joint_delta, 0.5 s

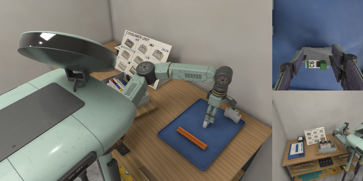R joints -17 104 81 91 75 98 15, 689 -267 76, 0 0 -100, -100 1 0, 53. Torso joints 570. Base. Camera -88 -453 829, 57 53 -63, 65 -76 -4

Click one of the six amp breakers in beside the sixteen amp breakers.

R500500500500500500500489 B500500500
